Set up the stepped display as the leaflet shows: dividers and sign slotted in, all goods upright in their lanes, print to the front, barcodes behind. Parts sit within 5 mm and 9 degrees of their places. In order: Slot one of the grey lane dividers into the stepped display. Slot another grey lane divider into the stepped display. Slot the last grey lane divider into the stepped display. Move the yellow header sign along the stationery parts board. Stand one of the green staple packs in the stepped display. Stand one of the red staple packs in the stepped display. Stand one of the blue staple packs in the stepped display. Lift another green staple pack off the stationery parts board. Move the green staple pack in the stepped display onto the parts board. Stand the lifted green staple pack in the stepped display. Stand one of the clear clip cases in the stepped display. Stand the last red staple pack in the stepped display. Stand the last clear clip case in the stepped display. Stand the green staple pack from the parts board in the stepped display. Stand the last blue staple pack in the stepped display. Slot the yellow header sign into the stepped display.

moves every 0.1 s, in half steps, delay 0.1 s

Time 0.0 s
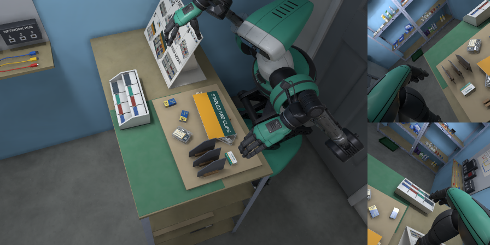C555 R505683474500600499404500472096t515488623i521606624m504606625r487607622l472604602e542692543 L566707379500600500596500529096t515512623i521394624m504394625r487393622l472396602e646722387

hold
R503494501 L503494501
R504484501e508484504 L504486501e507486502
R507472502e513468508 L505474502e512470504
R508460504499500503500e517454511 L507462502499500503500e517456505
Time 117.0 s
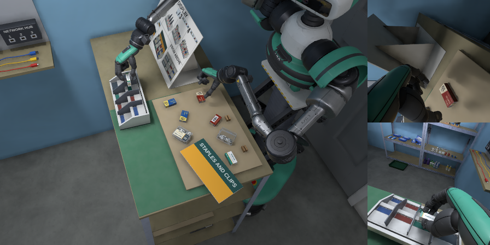C555 R448731469512591461404500471009t515537624i524561625m506561625r490543556l478542551e527665551 L526744470452587485530500405044t515494625i515413626m507456574r490460566l479461559e583704374

L501498502e522552514
L501498504501500502500e528564520
L501496502501500502500e530562524
L501498502e529562528
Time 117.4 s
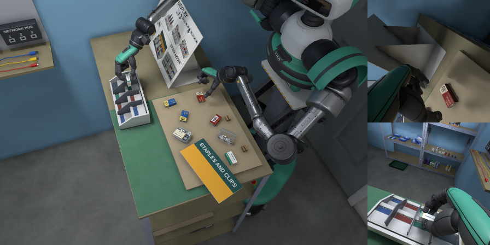C555 R448731469512591460404500471009t515537624i524561625m506561625r490543556l478542551e527665551 L526744470452587485530500405044t515494625i515413626m507456574r490460566l479461559e586713377

Le531560534
L499498503e532558537
Le525542529
hold
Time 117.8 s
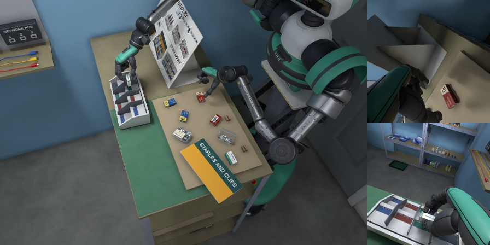C555 R448731469512591460404500471009t515537624i524561625m506561625r490543556l478542551e527665551 L526744470453587485530500405044t515494625i515413626m507456574r490460566l479461559e594727385

R500500500
hold
hold
R500504500498498501500 L499512498
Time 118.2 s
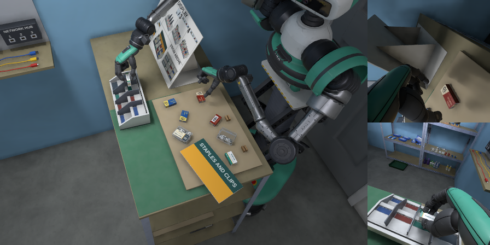C555 R448731469512591460404500471009t515537624i524561625m506561625r490543556l478542551e527665551 L526744469453587485530500405044t515494625i515413626m507456574r490460566l479461559e594728385

R500510500497496503500 L499524496
R500518500 L498532494
R502522499 L499532496
R502526499 L499530496500498500500
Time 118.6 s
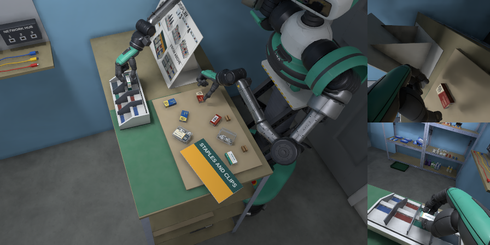C555 R448734469512591459405499469009t515537624i524561625m506561625r490543556l478542551e527667551 L526750469453587485530500405044t515494625i515413626m507456574r490460566l479461559e597729384

R503532501 L501524497
R501534502 L502522499
R499528503 L500522500
R500520500 L500518500
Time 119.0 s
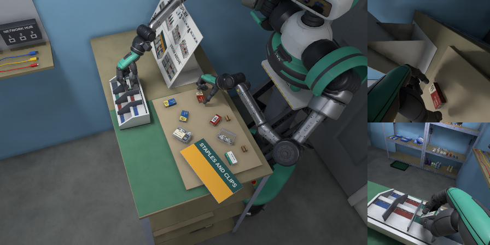C555 R449740469512591460405499469005t516539624i523558624m506561625r490543556l478542551e526670550 L526755468453587484531500405044t515494625i515413626m507456574r490460566l479461559e598730384

R500516500 L500512500
R503514501500500500500t497508497m500492497
hold
Rt495506498i499495499
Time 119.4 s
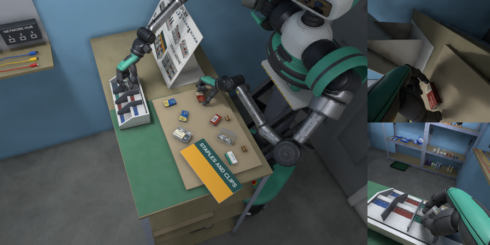C555 R448742468511590459405498469005t518541623i524560624m507562625r490543556l478542551e526671550 L526757468453587484531500405044t515494625i515413626m507456574r490460566l479461559e599731384

hold
hold
hold
R500500500500500500500
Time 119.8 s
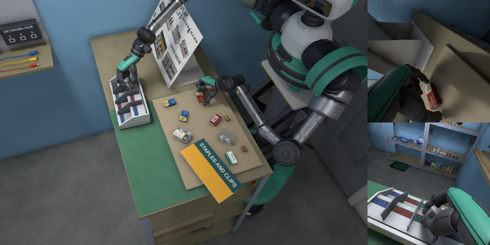C555 R448742468511590459405498469005t517540623i524559625m507561625r490543556l478542551e526671550 L526757468453587484531500405044t515494625i515413626m507456574r490460566l479461559e599731384

hold
Rt495508497i499497499
hold
R500500500
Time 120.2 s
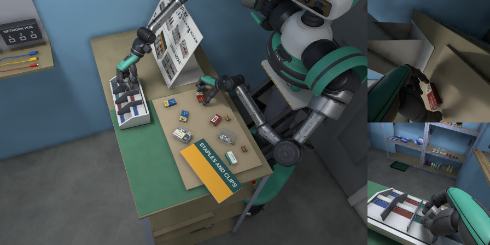C555 R448742468511590459405498470005t517540624i523559625m507561625r490543556l478542551e526671550 L526757468453587484531500405044t515494625i515413626m507456574r490460566l479461559e599731384

hold
hold
hold
Rt497506498i500498499m500495498 Lt500499500i500502500
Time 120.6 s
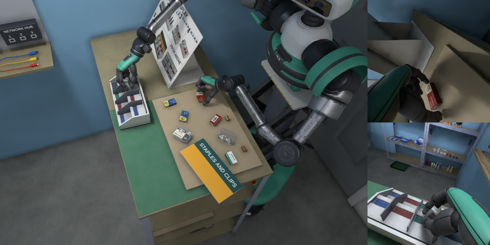C555 R448742468511590459405498469005t516540624i523559625m507561625r490543556l478542551e526671550 L526757468453587484531500405044t515494625i515413626m507456574r490460566l479461559e599731384

Rt499502500i500499500m500498500 Lt500497500i500504500
Rt500499500i500501500m500501500
Rt500499500i500502500m500501500 Lt500497500i500504500
Rt500498500i500502500m500502500 Lt500497500i500505500
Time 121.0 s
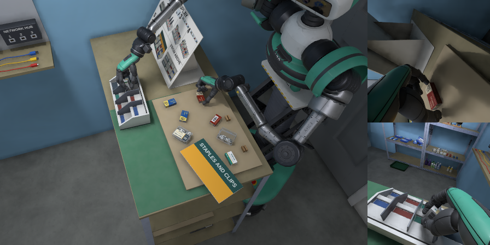C555 R448742468511591459405498469008t517538624i523560625m507563626r490543556l478542551e526671550 L526757468453587484531500405040t515491625i515417626m507456574r490460566l479461559e599731384

Rt499497500i500503500m500502500
Rt499496500i500504500m500504499 Lt500497500i500505500
Rt500497500 Lt500497500i500505500
Ri500501500m500502500 Lt500497500i500506500
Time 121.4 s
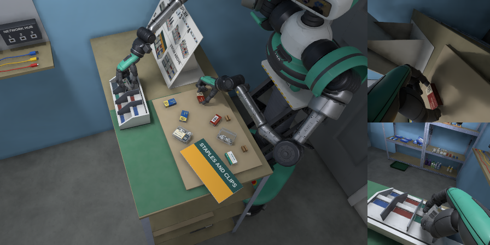C555 R448742468511590459405498469015t516535624i524563625m507566625r490543556l478542551e526671550 L526757468453587484531500405034t515488625i515422626m507456574r490460566l479461559e599731384

Rt500496500i500499500m500499500r500500503l500499501 Lt500499500i500503500
Ri500499500m500497500r500500504l501497503 Lt501493499i501507499m500500499r500500499l500500499
Lt501488499i502511498m500500497r500500497l500500497
Rr500500502l501499502 Lt501487499i502512498
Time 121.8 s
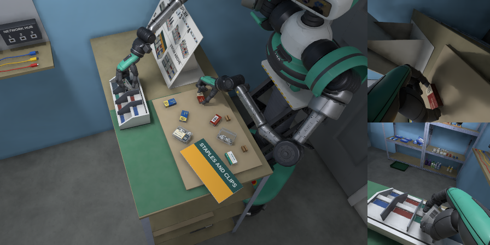C555 R448742468511590459405498469018t516531624i524563625m507566625r490543559l478540553e526671550 L525757468453587484531500405032t515488625i515425626m507456573r490460565l479461559e599731384

Rr500499501l500500501 Lt500485498i501514497m500500497r500500497l501500497
Rl500500501 Lt501485498m500500497r500500497
Rl500500501 Lm500500497l501499498
Rr500499501 Lm500500497r500500497l500500498
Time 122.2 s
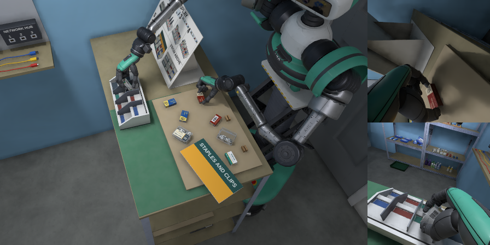C555 R448742468511590459405498469018t516531624i524563625m507565625r490542560l478539554e526671550 L526757468453587484531500405031t515487624i515425625m507456569r490460561l479460555e599731384

R500496500t500497500i500503500m500503500l500500502 L500494500
R503484501t500496500r500500502l500500503 L500476500m500500497r500499497l500500498
R505466502502498499500r500500502l501500504 L500454500503502501500
R513446502502492499500r500500502l501500502 L501434497503510503500m500500497l500499498
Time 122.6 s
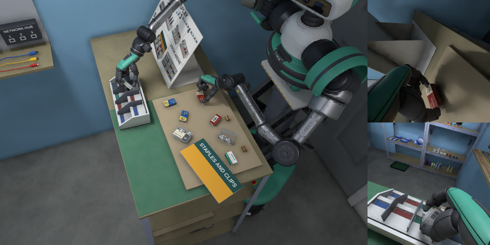C555 R449739469511591459405498469025t515527624i524566625m507568625r490542563l478539558e526670551 L525752468452587485530500405031t515487624i515425625m507456565r490459558l479460553e598730384

R525430500502484499500r500500502l500500502 L502424493506520506500
R544430497504472501500l500500501 L502430489512534511500m500499498r499499499l500499499
R562432495504462501500r500499501e515486531 L504438486516544516500
R573440496503454501500r500499501e518488532 L503444484519548519500
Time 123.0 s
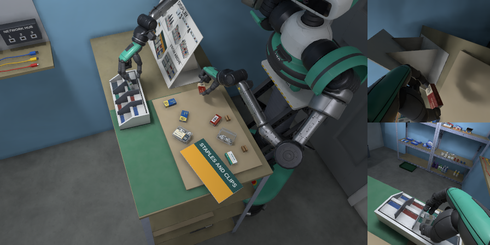C555 R455726469517592463410499455025t515527624i524566625m507568625r490542564l478539559e528667555 L526739468446584500512508401031t515487624i515425625m507455563r490459557l478459551e597725379

R576442494501450504500e516496528 L500446483523548522500r500498499l500499500
R579442495499448504500r500499501 L498448482523546524500
R581444495499448504500 L498448482524544526500e523494481
R581444495497450503500i500501500 L497448484526542527500
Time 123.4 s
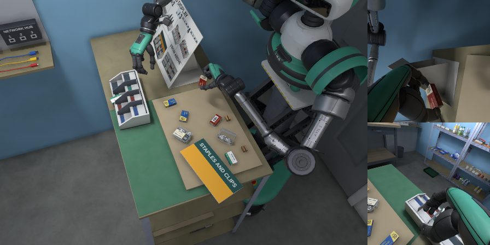C555 R472714468525592472432496427025t515527624i524566625m507568625r490540566l478539559e532666562 L526727465438572532475521405032t515487624i515425625m507455563r490457556l478458551e601718369

R581444495493450505500 L497450484527540529500
R582444497491450505500 L495452487530538530500
R582444497490450508500 L495452487530538532500
R579444495487450507500e508496510 L496450489532536531500t500486499
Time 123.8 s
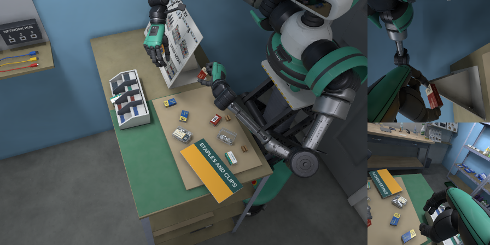C555 R489702467530593478462490408026t515527624i524567625m507568625r490540566l479539559e535666566 L526715463439549563444530423032t515487624i515425625m507455563r490457556l478458551e604721370

R579446495486452507500e506494511 L496450489535534532500
R582444497484452508500e506498511 L496452489537530532500
R582446497481454507500e503502508 L496452489537528532500
R578448498479456507500e505500507 L495454491539526531500
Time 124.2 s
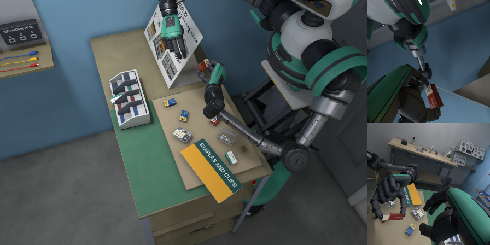C555 R506690467531592478497478403026t515527624i524567625m507568625r490540566l479539559e536665568 L526703461449516584421530446032t515487625i515425625m507455563r490457556l478458551e601727378

R568454499481462507500e502502506 L495458493535524528500
R551464499484472503500 L497470497529516522500
R533478497490482501500 L497480499520510514500e483510536
R516490498496490499500 L498490501e492508524
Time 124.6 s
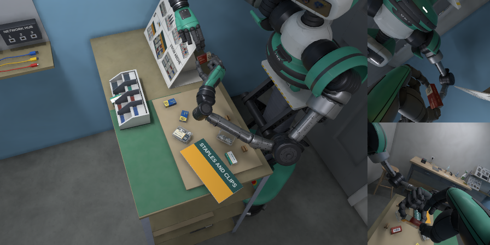C555 R519681466533591474521466408026t515527624i524567625m507568625r490540566l479539559e537666569 L526694460461487591410525465032t515487625i515425625m507455563r490457556l478458551e596730387

hold
L500500500500500500500
hold
R500502500
R497516499
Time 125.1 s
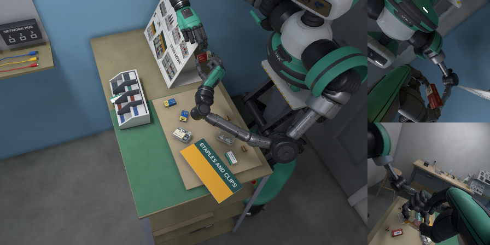C555 R520681466534591474524465409026t515527624i524567625m507568625r490540566l479539559e537666569 L525693460463484591409524467032t515487625i515425625m507455563r490457556l478458551e594731390

R497532499
R501538497
R507536495
R508530493
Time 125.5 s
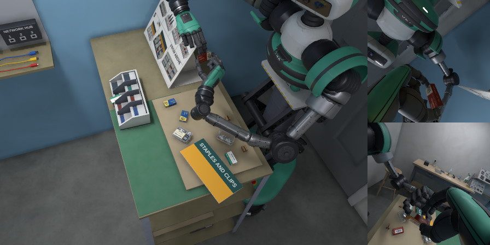C555 R520686466534591474524465409026t515527624i524567625m507568625r490540566l479539559e537668570 L525693460463484591409524467032t515487625i515425625m507455563r490457556l478458551e594731390

R508522493
R505510496
hold
hold
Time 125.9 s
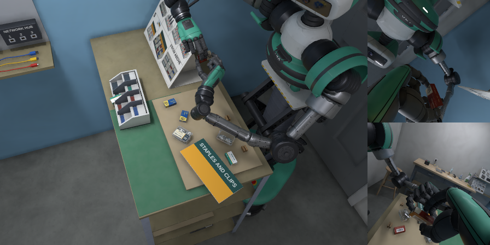C555 R521691464534591474524465409026t515527624i524567625m507568625r490540566l479539559e537669570 L525693460463484592409524467032t515487625i515425625m507455563r490457556l478458551e594731390

Rt500502500i500499500m500497500
Rt500504500i500497500m500495500
Rm500495500
Rt499503500i500497500m500495500
Rt499503500i500497500m500495500
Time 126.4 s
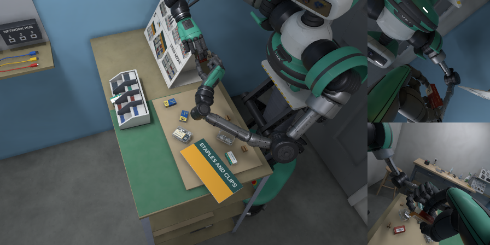C555 R521691465534591474524465409019t516530624i524565625m507563625r490540566l479539559e537669570 L525693460463484591409524467032t515487625i515425625m507455563r490457556l478458551e594731390

Rt500503500i500497500m500495500
Rt500503501i500497501m500499500
Rt500503500i500497500
Rt500499500i500496500
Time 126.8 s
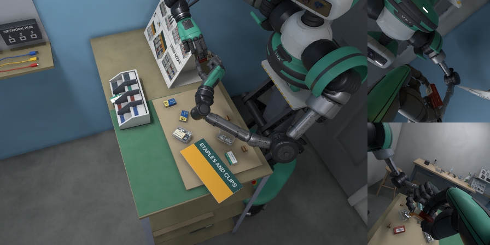C555 R521691465534591474524465409013t515533624i524561625m507560626r490540566l479539559e537669570 L525693460463484592409524467032t515487625i515425625m507455563r490457556l478458551e594731390

hold
Rt500506498i500498499m499496498
Rt501512497i499496498m499494498r500500497l500500498
Rt501515496i499494498m499493497l501500497
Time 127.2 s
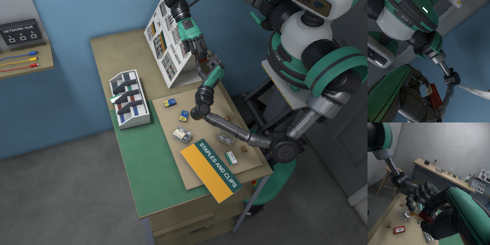C555 R521691464534591474524465409011t515534624i524560625m506559625r490540566l479539559e537669570 L525693460463484592409524467032t515487625i515425625m507455563r490457556l478458551e594731390

Rt501513496r500500497
Ri499493498r500500497l501501497
Rm500493497r500500497
Rr500500497l500500498
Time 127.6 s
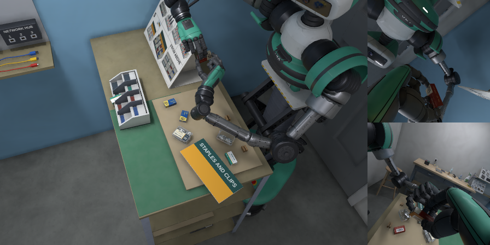C555 R521691465534591474524465409009t515535624i524560625m506559625r490540562l479540556e537669570 L525693460463484592409524467032t515487625i515425625m507455563r490457556l478458551e594731390

Rr500500497l500500498 Lt499490499i501509499
Lt500497500i501503500
Rr500501498l500501498 Lt500501500i500499500
Lt500501500i500499500
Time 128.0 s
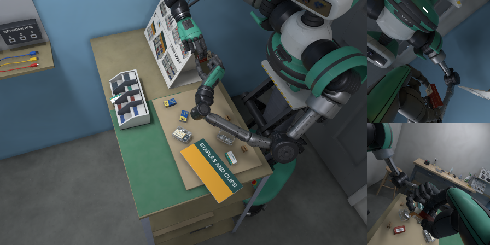C555 R521691465534591474524465409009t515535624i524559625m507559625r490540559l479540553e537669570 L525693460463484592409524467033t515488625i515425625m507455563r490457556l478458551e594731390

Lt500502500i500498500
Rr499501499l500501499 Lt500502500i500498500
Lt500506500i500492500m500501502r500501502l500501501
Li500490500m500501506r500503503l500502503
